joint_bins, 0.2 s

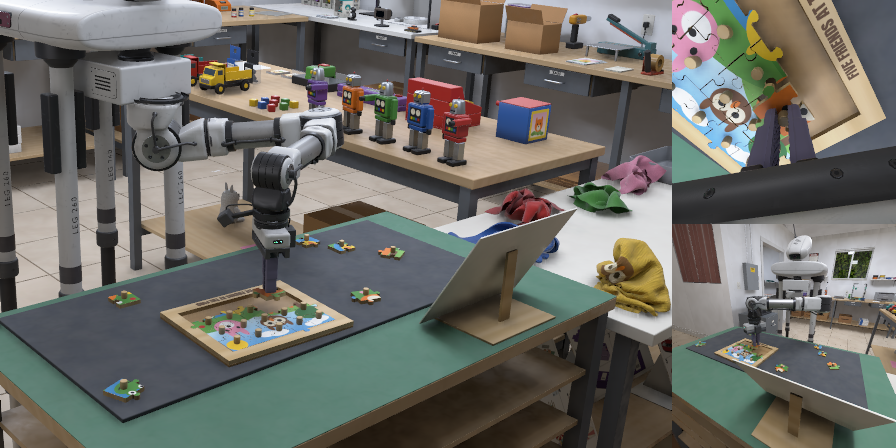R joints -44 97 87 114 82 89 53, 675 -107 67, 0 0 -100, -83 56 0, 10. Torso joints 620. Base. Camera 1732 -1289 750, -57 75 -33, 78 62 5

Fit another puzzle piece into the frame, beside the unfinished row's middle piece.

129 125 132 127 132 125 129 0 128 128 128 128
